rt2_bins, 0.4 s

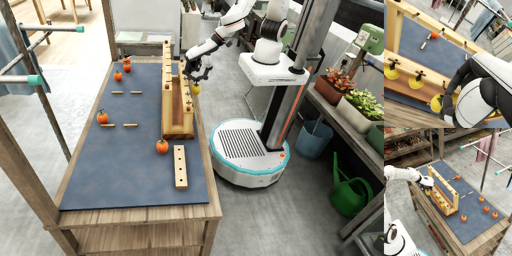R 530 296 974, 0 7 -100, 98 -20 -2, 0, tips 24 55 155, 26 75 157, 9 64 89, -15 61 80, -31 59 72. Base. Camera 715 1221 1484, -15 -75 -64, -99 15 6

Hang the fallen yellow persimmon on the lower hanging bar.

0 129 131 118 127 127 129 255 128 128 128 128 128 128 128 128 128 128 128 128 128 128 128 128 128 128
